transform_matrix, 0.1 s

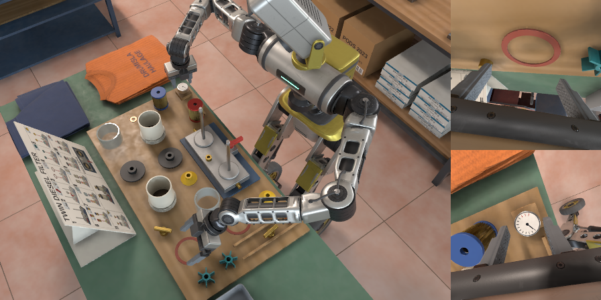R 237 -420 85, -6 -18 -98, -95 31 0, 53. L 632 101 62, 57 -30 -77, 48 88 0, 101. Base. Camera 849 550 1262, -37 -43 -82, -74 67 -2
right matrix: -0.306 -0.950 -0.060 0.237 -0.934 0.312 -0.176 -0.420 0.186 0.002 -0.983 0.085; gripper: 0.053
left matrix: -0.673 0.476 0.566 0.632 0.367 0.879 -0.304 0.101 -0.643 0.003 -0.766 0.062; gripper: 0.101
base: 0.000 0.000 0.000

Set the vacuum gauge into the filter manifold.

right matrix: -0.307 -0.950 -0.060 0.235 -0.933 0.312 -0.176 -0.418 0.186 0.002 -0.982 0.076
left matrix: -0.672 0.476 0.566 0.632 0.367 0.879 -0.304 0.101 -0.643 0.003 -0.766 0.062
